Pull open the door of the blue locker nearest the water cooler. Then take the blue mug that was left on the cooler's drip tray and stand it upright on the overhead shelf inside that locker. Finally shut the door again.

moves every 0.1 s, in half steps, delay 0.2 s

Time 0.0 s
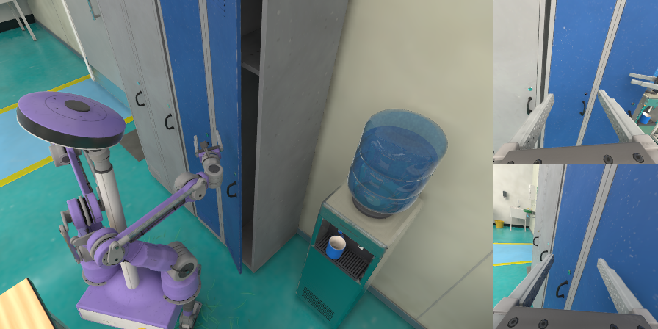C547 R466734506480507598597485521080e404733374 L374734522582507556556472422080e380724401

hold
R497508506502498500500 L504502503
R492520513506496501500 L511506504500504502500
R482540521513490504500 L527514509499508506500
R469564529519484507500 L544522514499510508500
R460582517523482510500 L558530514498512512500
R463590494525482510500 L567536514498516514500
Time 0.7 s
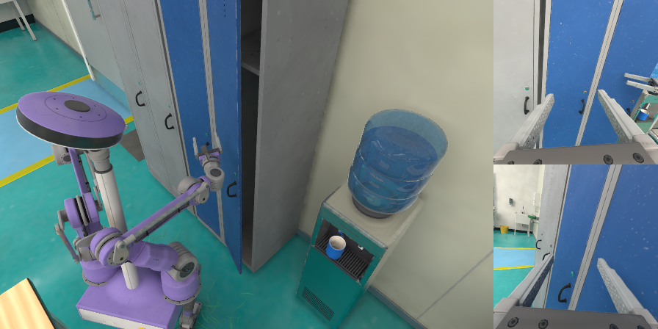C547 R461745511471494596595486528080e411730373 L381738525585511551552474419080e376723401

R474588463523482510500 L570538506500516514500
R490580439519484509500 L571540500499516516495
R507570422513488506500 L570542492499516518500
R523560415509490506500 L569542488499514518495
R537550413505494505500 L568540481499514518500
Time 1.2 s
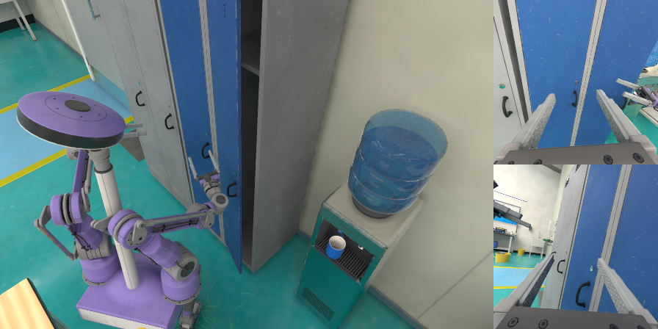C547 R457765499460475588592488538080e421723389 L399748526589524539543480412075e367721401

R552544414 L569540477499514518495
R559542417498500502500 L568540473499514518500
R566540422493500503500 L566540471499512518495
R574538426489504502500 L564540469499512518500
R577538428487510502500 L563540466499514518495
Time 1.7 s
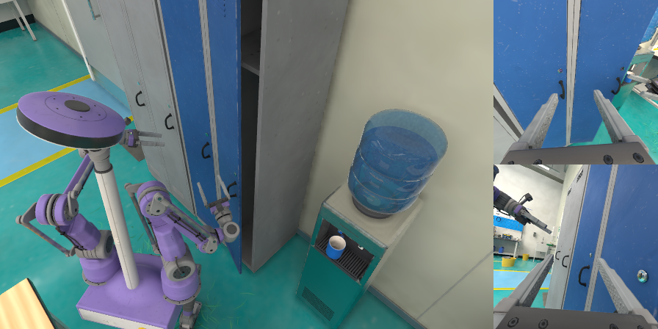C547 R473778474460473588592491539080e440720414 L420760518588541526534486407060e358721399

R581538431487514502500 L561538466499514516500
R585538433485516504500 L561538464501512516495
R590538436483518503500 L561540462501512518500
R594538439481522503500 L559540462501512518495
R595536443481526505500 L559538464501512518500
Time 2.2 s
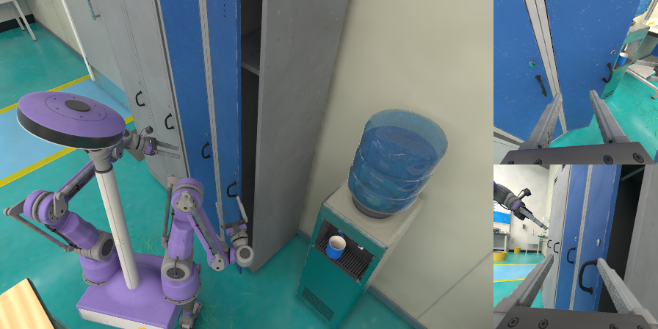C547 R493788457472483595596497528080e464723414 L435770509583554516525491404050e349721403

R597536444481528505500 L559538462501512518495
R601534446481528505500 L560538460501512516500
R603534447481530505500 L558538459501512516496
R602534449481532505500 L557538461501512516500
R602532451481532503500 L557536461501512516500
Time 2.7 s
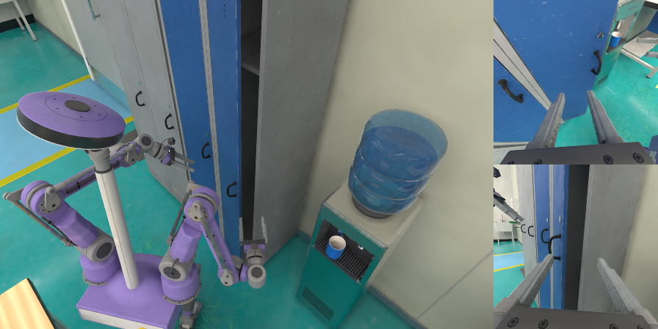C547 R520797442498499600600504502080e474725407 L452781499574567508515495401036e344720412

R602532451481532503500 L559536462501510516500
R602532451481534505500 L559538462502510514500
R602530451483534505500 L559538464502510514500
R600530452483534505500 L559538466502510514497
R600530452481534505500 L560540470502510513500
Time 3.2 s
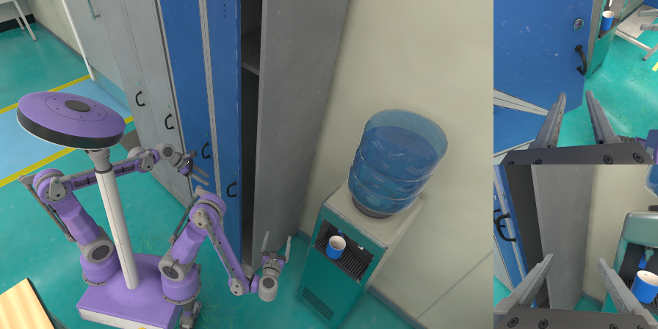C547 R551807427531518593595506468080e479727402 L470793487563578502505499400036e349720424

R598530452481534505500 L561542474500508510500
R596530452483532503500 L557542486501504506500
R591528455483532503500 L549542498
R576522462485526504500 L536534504
R549514474489518502500 L521522506
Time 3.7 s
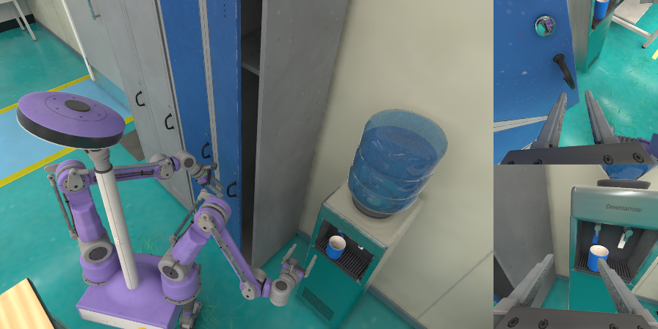C547 R575814415553533578582502443080e482729401 L484803483558582500500500400033e362721435

R527506486494512501500 L512510502
R509502495
L500500500
R500500500
L500500500500500500497
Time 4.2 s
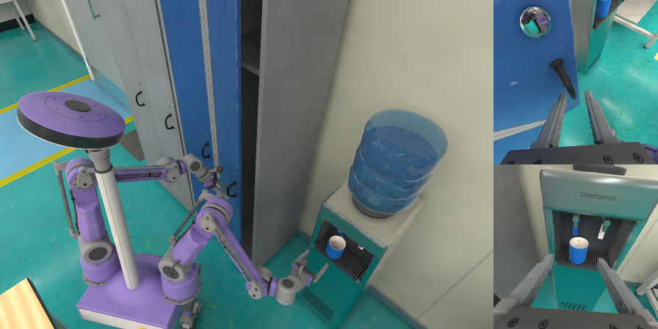C547 R582816411560538571576500436080e483729401 L487806484558582500500500400033e366722437

L504504501500500500497
L512510502
L518512503
L518512503
L512508502
L506504501
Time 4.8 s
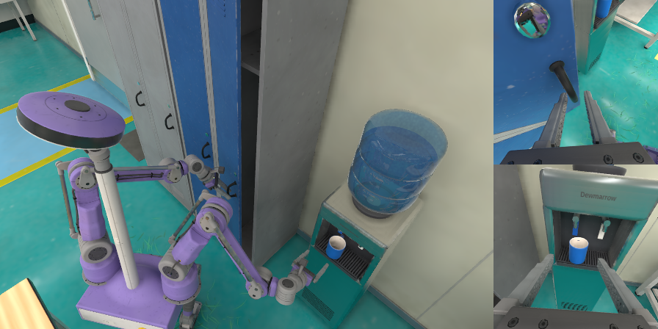C547 R582816411560538571576500436080e483729401 L491809484558582500500500400030e369723438

hold
L500500498500500500470
hold
hold
hold
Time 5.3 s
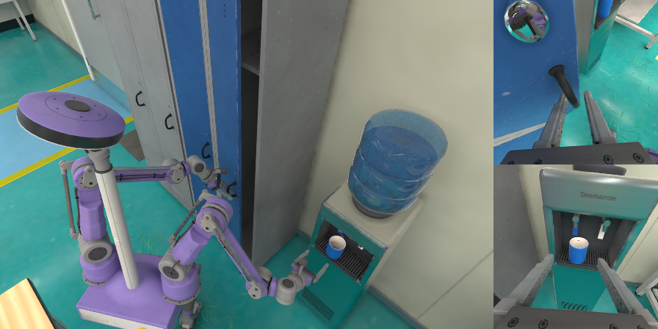C547 R582816411560538571576500436080e483729401 L491809484558582500500500400024e370723439

hold
hold
hold
R502504502 L490500496496502501500
R507510507 L477500492496506501500
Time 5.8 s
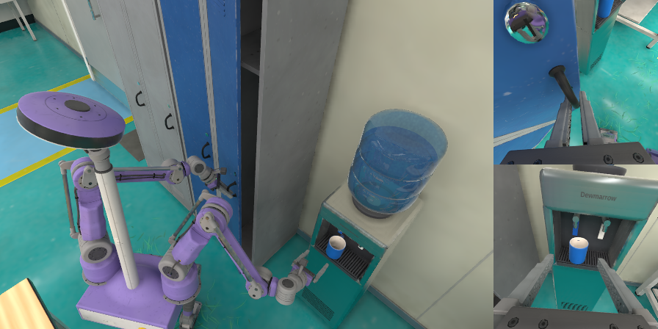C547 R582816411560538571576500436080e483729401 L491809485558582501500501400012e369723439

R516520515502502498500 L449500489498510502500
R524532524505504497500 L421500488498514502500
R531542532505504497500 L401500495498516502500
R536550539505504497500 L396500504497518504500
R540554539505504497500 L396502514499520504500
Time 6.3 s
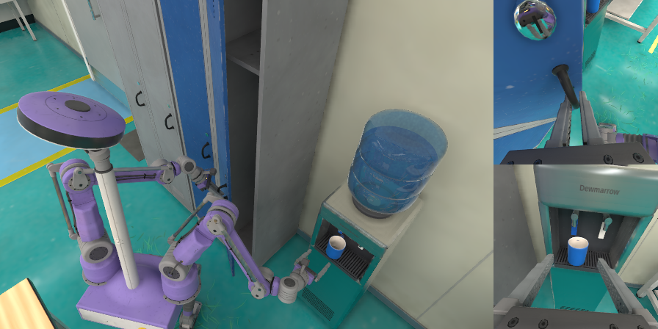C547 R587823416562535570575500434080e491734401 L475809482558581494489500401012e359720433

R542554540503504496500 L396502525499520504500
R540554541503504494500 L398502537500520502500
R540554541505504495500 L403502546502520502500
R538550537505504497500 L411502556502518502500
R535544532503504496500 L420502561500518502500
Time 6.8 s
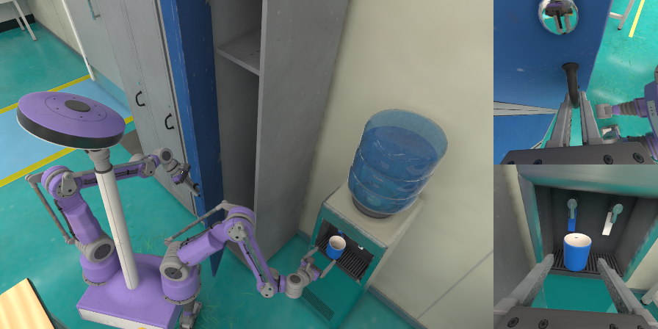C547 R599838428566529570573500431080e506747404 L447809489555581482469500405011e353719425

R524534524502504498500 L437502556500514502500
R515522517 L460502544502508502500
R509512508500502498500 L479502527
hold
R500500502500500500500 L499502506
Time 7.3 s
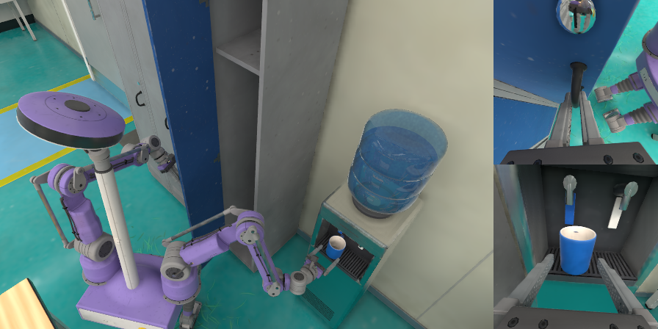C547 R605846434568526568571500429080e513756407 L433809500552582475457499410012e358720430

hold
R500500500
R504500503500496500500
R509500508500492500500
R521500518500486500500
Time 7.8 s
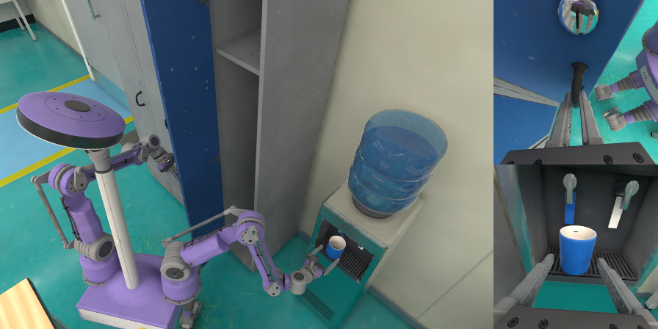C547 R605846434568526569571500430080e513756407 L432809501552582475457499410012e358720430

R535502530500480500500
R536504537500482500500
R529508533
R520508528
R515506521
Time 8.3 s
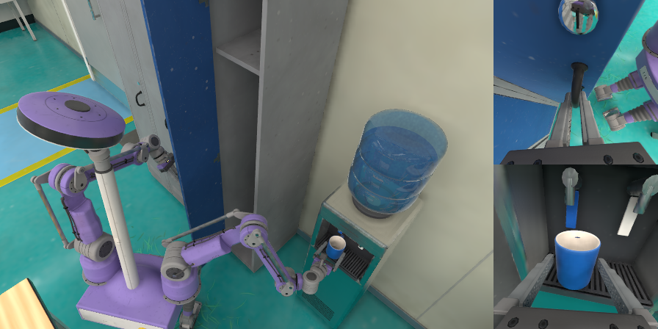C547 R613848442558526577580500440080e516761407 L432809501552582475457499410012e358720430

R510504512
hold
hold
R500500500500500500460
R500500500500500500460
R500500500500500500460
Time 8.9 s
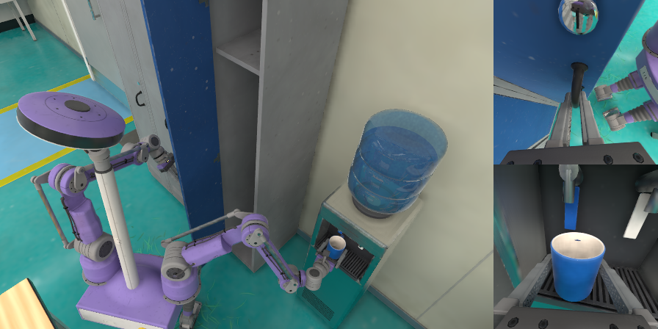C547 R615848445558526577580500440080e517762409 L432809501552582475457499410012e358720430

R500500500500500500460
R498500500500500500490
R493496493500500502490
R484492485500500502490
R479492480
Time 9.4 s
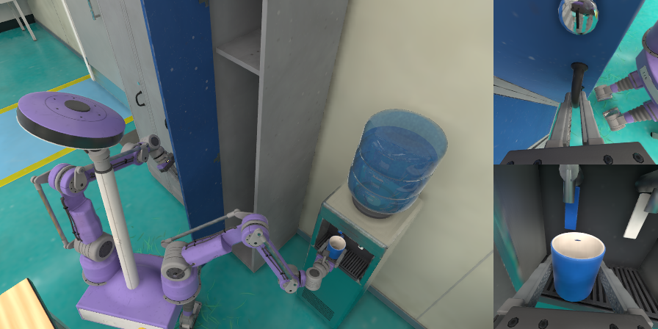C547 R614848443558526577580500440072e517762409 L432809501552582475457499410012e358720430

R476494476
R469492470
R462486463
R452476451
R443468443
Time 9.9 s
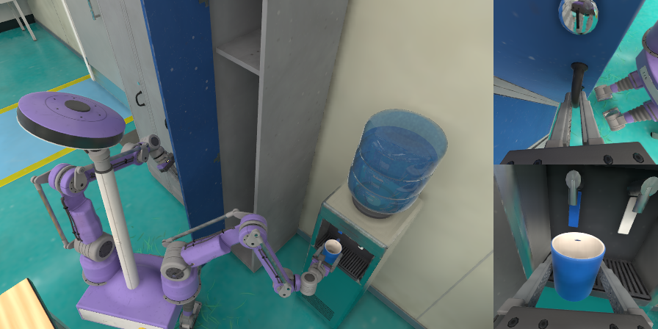C547 R605845435558526577580500440072e514757405 L432809501552582475457499410012e358720430

R442462445
R451462453
R465470466
R479480478
R492492490
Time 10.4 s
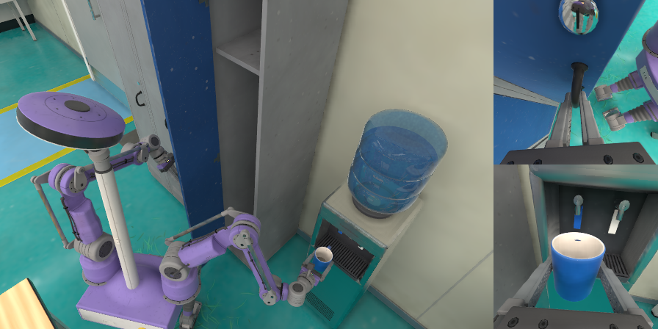C547 R593837423558526577580500440072e507748399 L432809501551582475457499410012e358720430

hold
hold
hold
R500496502
R500492502
R500488500e500488500 Le503488505
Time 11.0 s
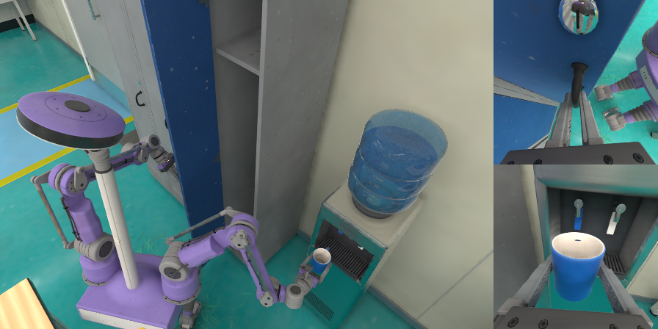C547 R592836421558526577580500440072e506747398 L432809501551582475457499410012e358720430

R500482500500500498500e502482498 Le505480509
R500476502e502476498 L501504504e504476511
R500474502e498472500 Le506476511
R500468500e498468500 Le507472516
R500464500e498464500 Le507470516
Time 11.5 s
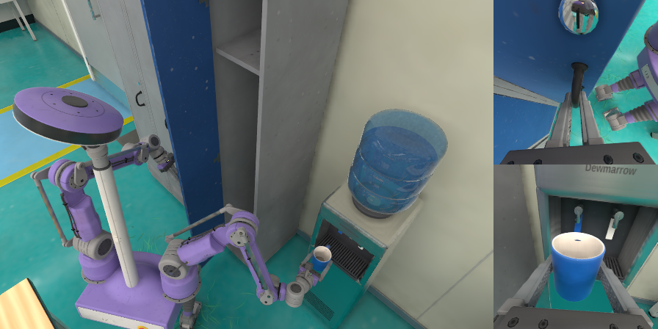C547 R592830421558526577580500440072e506741398 L432809501552582475457499410012e359715432

R502462502e498462500 L502504502e509466520
R502460502e500458500 Le510464522
R500458502e500456500 L502504502502500500500e512462526
R500456502e500456498 Le513462529
R502458502e500456500 Le513464531
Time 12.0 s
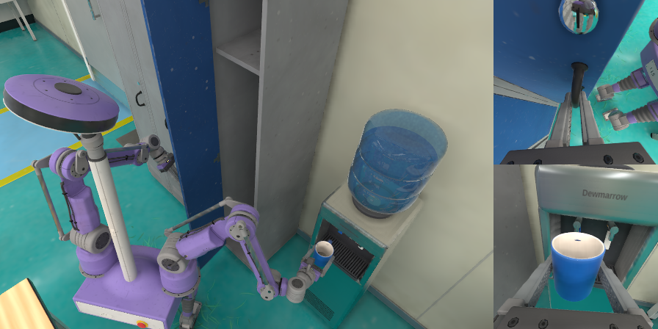C547 R592819422558526577580500440072e506731398 L433809500552582475458499409012e362705438

R502460502e502458498 Le515462533
R500460502e502458498 Le516464535
R500464502e502462498 Le515466533
R500468500e503468496 Le515470533
R502472500e503472496 L499504504e513474529
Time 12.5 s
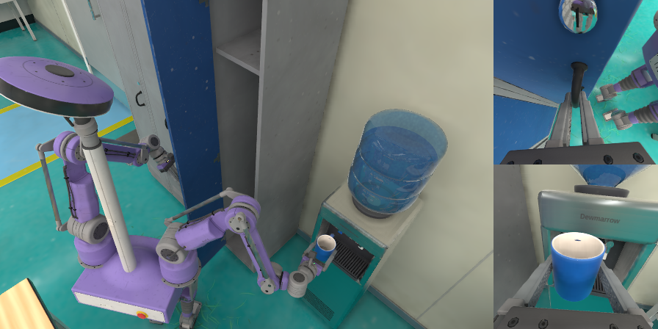C547 R592807422558526577580500440072e506719397 L433809500552581474457499410012e366695448

R500478500e503476496 L499502504e512478524
R500484498e501482496 Le509484520
R500488498e500488498 L501502504
R500494498
hold
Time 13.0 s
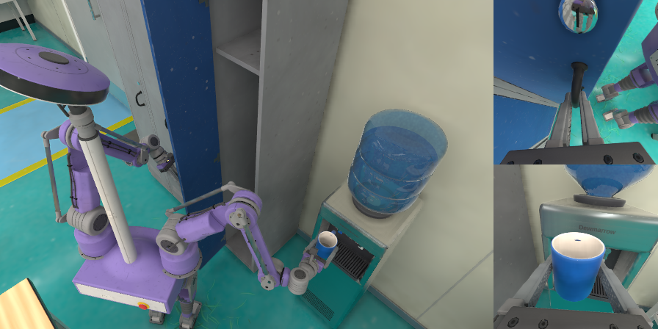C547 R592803422558526577580500440072e507713396 L432809501552581474457499410012e369690455

R500498498
hold
hold
R499496504
R493488505500498500500
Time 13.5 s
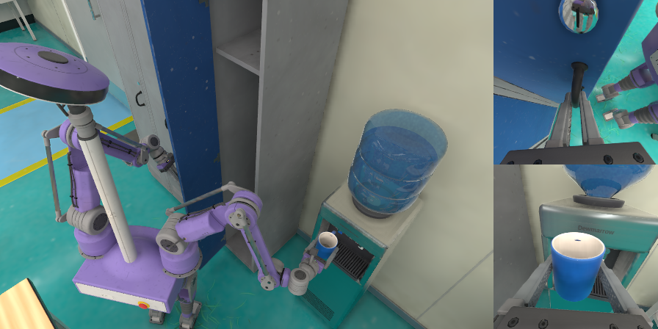C547 R592803421558526577580500440072e507713396 L432809501552581474457499410012e369690455

R486476508500494500500
R474456512500488500500
R463436516500482500500
R453418522502478500500
R449408528502474500500
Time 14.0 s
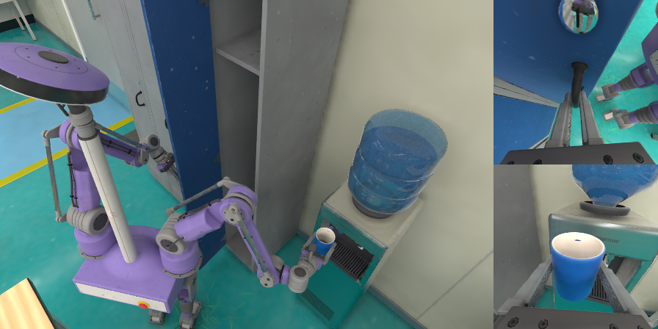C547 R586793423551527582585500447072e500706398 L432809501552581474457499410012e369690455

R446406531500474498500
R446406531502474498500
R448404532502476500500
R448406532502478500500
R447406535502478498500
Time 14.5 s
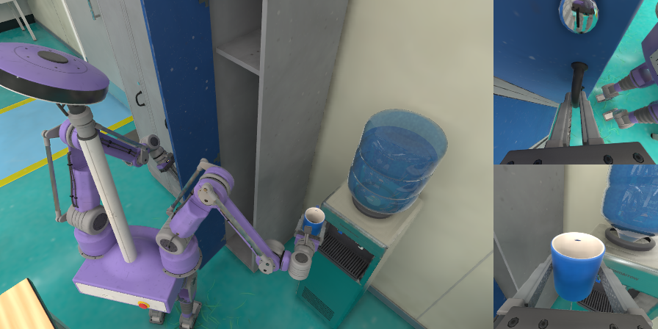C547 R570765432528527592596500471072e481693405 L432809501552581474457499410012e369690455

R447406535502478498500
R447408535502480500500
R449410538502482500500
R449410538502484500500
R447408537502484500500
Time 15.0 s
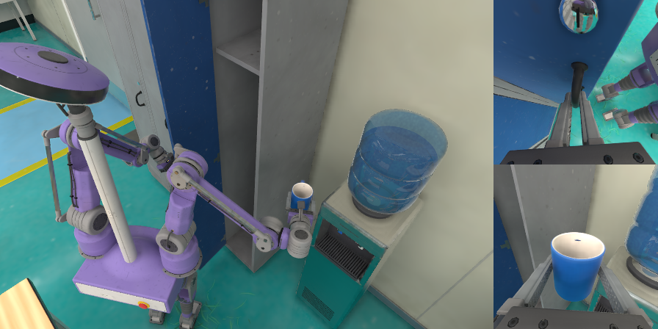C547 R556742441512526596599500488072e461687413 L432809501552581474457499410012e369690455

R447410537502484500500
R448412540500486500500
R448412542500488500500
R446412541502488500500
R446412541502490500500
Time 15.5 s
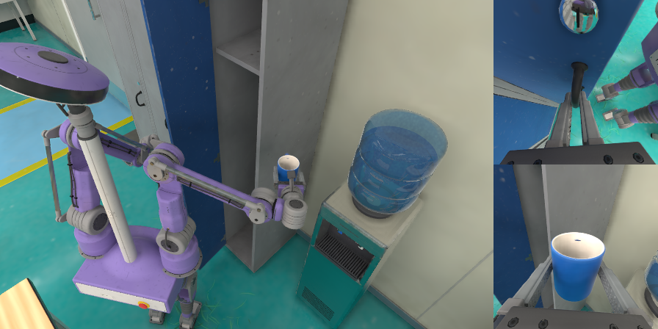C547 R540715452498527596600500502072e443685419 L432809501552581474457499410012e369690455

R446412539502490500500
R446412541502490500500
R448414544502492500500
R448416544502492500500
R446416543502494500500
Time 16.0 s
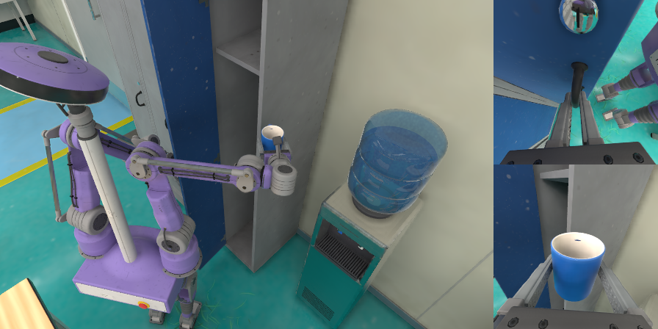C547 R526693462490527596599500510072e430687421 L432809501552581474457499410012e369690455

R445416545500494500500
R447416548
R449418550500496500500
R447420550
R446420552
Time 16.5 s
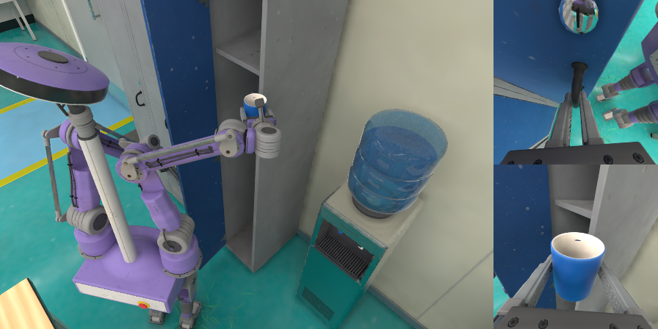C547 R511670475486528595599500515072e424688420 L432809501552581474457499410012e369690455

R444424553
R442428555500502500500
R439432558500506500500
R440440565500508502500
R441450569500512500500
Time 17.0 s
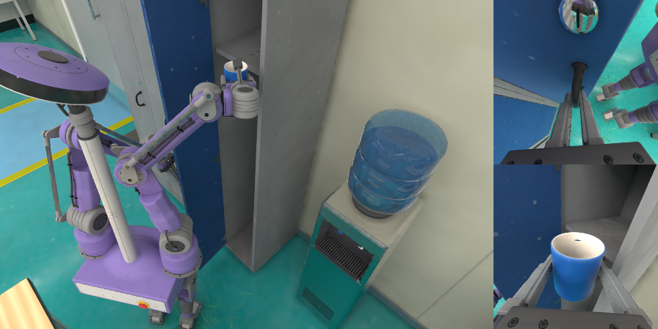C547 R495650490487529595599500513072e424688415 L432809501552581474457499410012e369690455

R452464569502516500500
R462478565506516501500
R477490549506514499500
R489496531504510499500
R497500516
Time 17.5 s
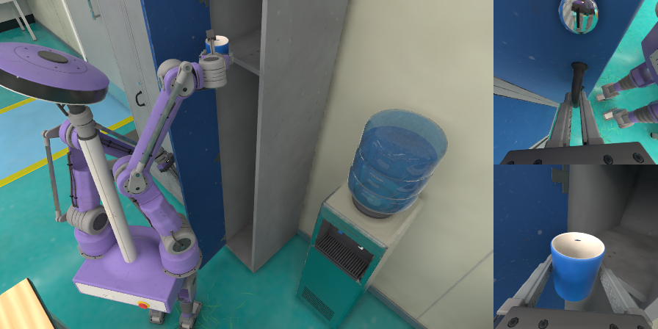C547 R482641507500527596600500500072e426687404 L432809501552582474457499410012e369690455

hold
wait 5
R502500502
hold
hold
hold
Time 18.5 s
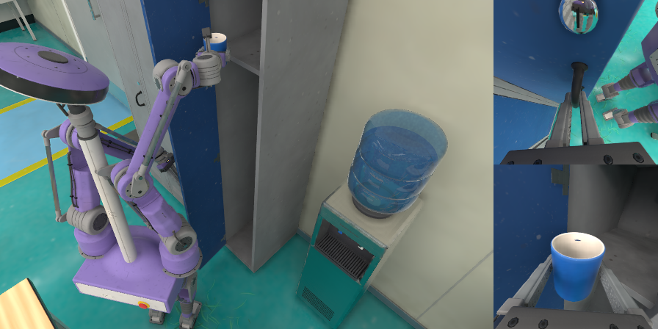C547 R482641509502526597600500498072e426687403 L432809501552582474457499410012e369690455

R512500512500504500500
R526502527500510500500
R542504550500516500500
R559504567500522500500
R570504577502524500500
R571506581502526500500
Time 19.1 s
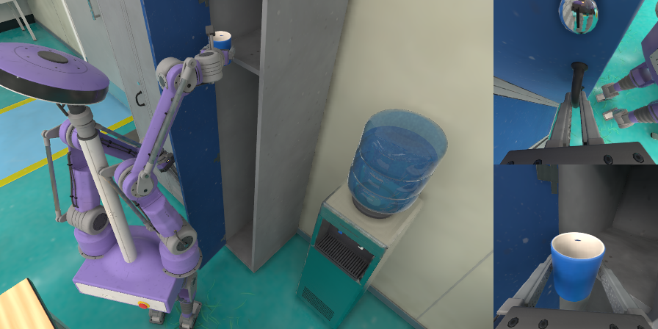C547 R490642519513526596599500487072e433686405 L432809501552582474457499410012e369690455

R571506579500528500500
R566506574500526500500
R549512555502518500500
R533518534502512500500
R518520515
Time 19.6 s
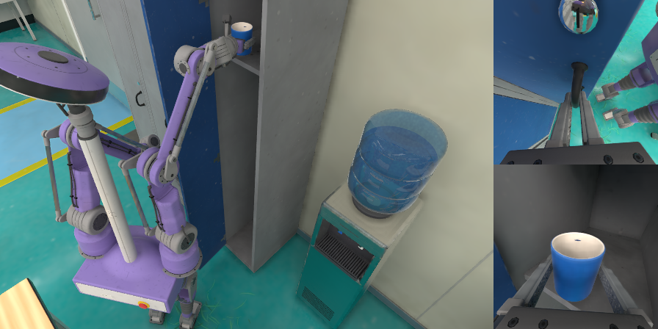C547 R508644539533526591594500465072e445685417 L432809501552582475457499410012e369690454

R507520505
R502512502
hold
hold
R500502500500500500510
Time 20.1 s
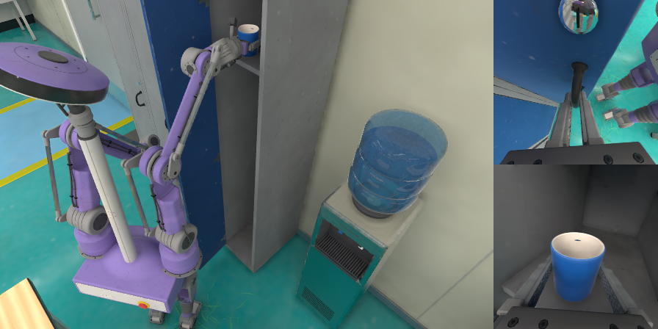C547 R510648541536525590593500463072e445685416 L432809501552582475457499410012e369690455

hold
hold
hold
R499500496
R496500489
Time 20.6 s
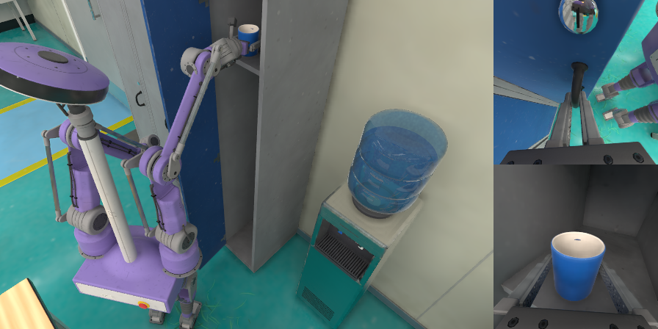C547 R510648541536526590593500463080e445685415 L432809501552582475457499410012e369690454

R493500481
R490500474
R484500463
R472498450500496500500
R459492442498486502500
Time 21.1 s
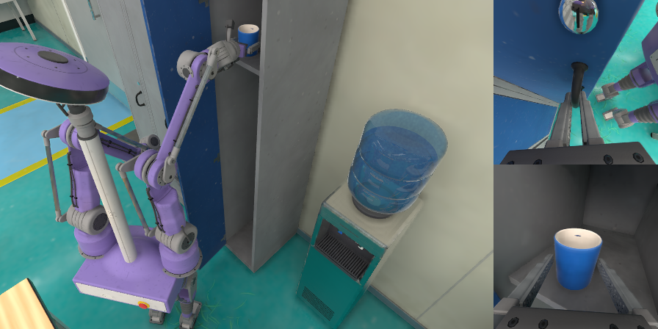C547 R507648534536525590593500463080e441685410 L432809501552582475457499410012e369690454

R445486444498476502500
R438482449500472500500
R437480455500472498500
R450484463500476500500
R468490476500482500500
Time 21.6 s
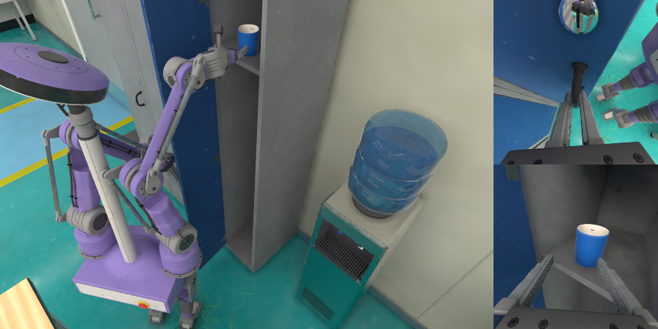C547 R492644519517526595598500482080e432686403 L432809501552582475457499410012e369690455

R484496489500490500500
R494498497
hold
hold
R502502502
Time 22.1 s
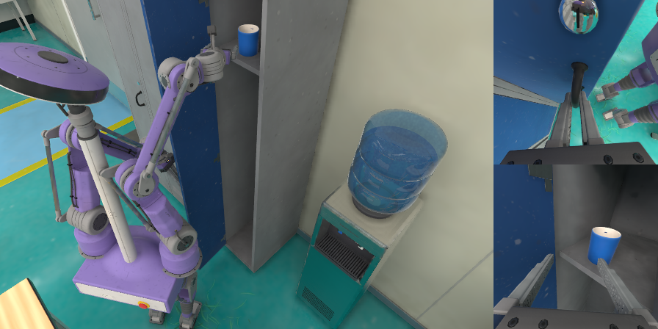C547 R487642515509526596600500491080e430687403 L432809501552582475457499410012e369690454

R505504495
R510506479496498501500
R518512456491498503500 L509502497502496500500
R528518432487496502500 L518502487502492500500
R537526415486496502500 L540502470502488500500
R542534410486496502500 L565502452502482500500
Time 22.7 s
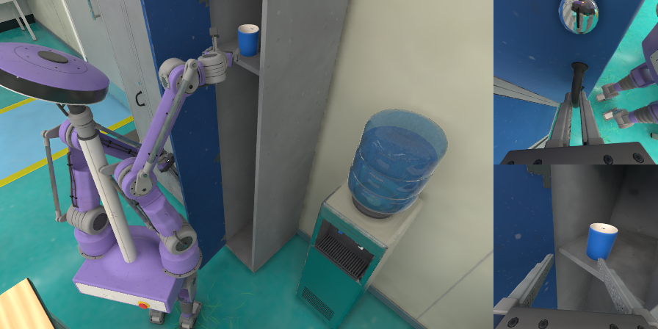C547 R490644508507530595600500492080e426687406 L433809500552582476459499409012e369690453

R550540413487496502500 L585504446502476500500
R558546421489496502500 L596504450502474500500
R565550430490498500500 L605504459502474500500
R570552435492498499500 L609506470500474500500
R569554439492498501500 L611506483500476500500
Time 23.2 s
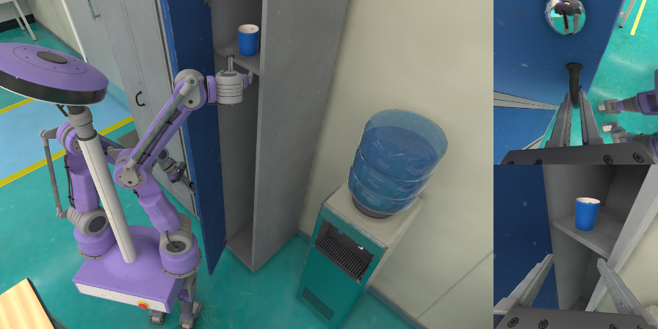C547 R502654484504540592600501496080e424688417 L453809487556582488479500402011e372688447

R569552443492498501500 L612506495502476500500
R559542453 L614506508502474498500
R540530468496498499500 L614506520502474500500
R521518485 L610508531502476500500
R509508497 L606508543502476500500
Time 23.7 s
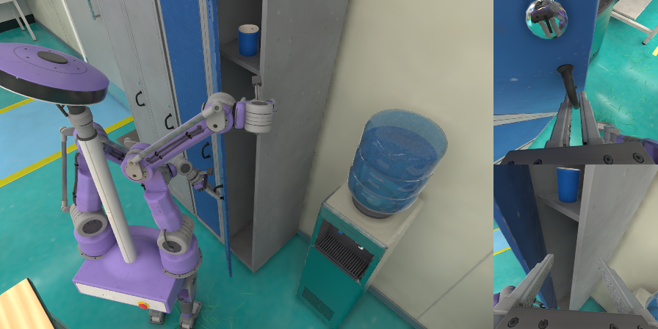C547 R519667468502544590600500497080e431687420 L483809483557582503505500400012e386693450

L589508546502478500500
L567508544502484500500
L544508536502490500500
L528508527502492502500
L513508518
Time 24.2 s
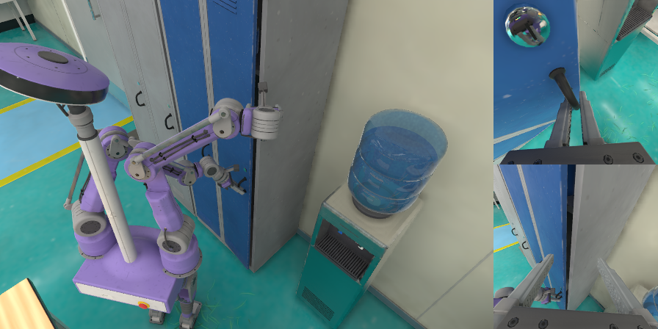C547 R521668467502545589600500498080e431687420 L507809492556582515525501403012e399700453

hold
hold
hold
hold
hold
hold
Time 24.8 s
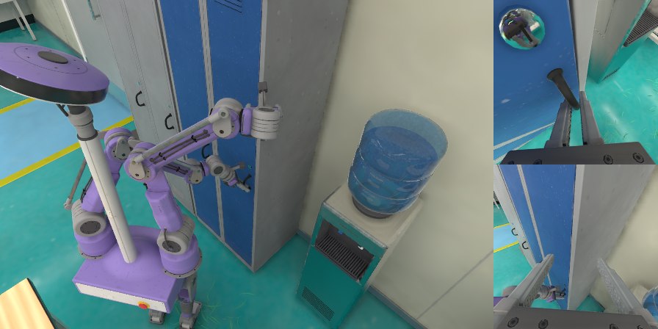C547 R521668467502545589600500498080e431687420 L510809495555582517528501404012e400701453

R499500504
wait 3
L499508508502500502518
hold
hold
L499506504500502500500
hold
hold
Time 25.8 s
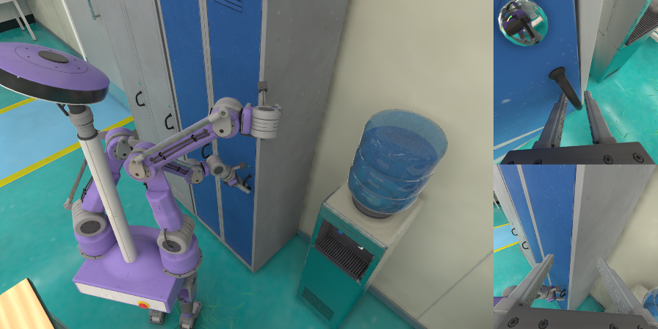C547 R521668468502545589600500498080e431687420 L510810496555582517528501404030e401701454

R500500500 L494494497
L485484491
L470466485500502500507
L452446475500504500500
L440436469500504500537
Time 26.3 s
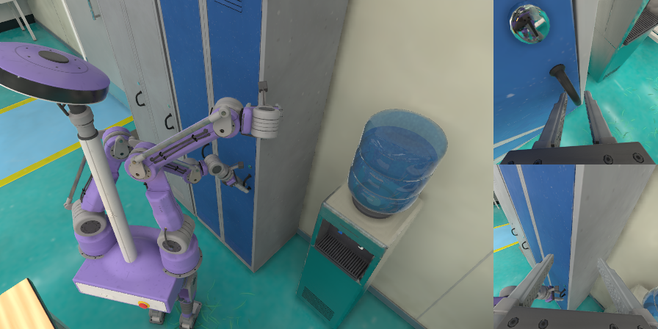C547 R521668468502545589600500498080e431687420 L505804493555582516526501404030e396698452

L437434467500506500500
L446442472500506500540
L463460481500502500540
L482480489500500500537
L495492495
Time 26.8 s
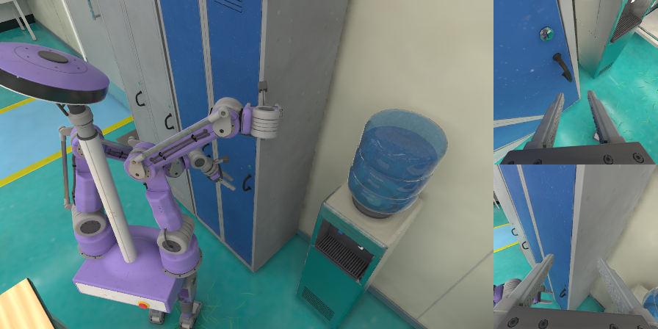C547 R521668468502545589600500498080e431687420 L491790486555582514523501403057e377689443

hold
hold
hold
hold
hold
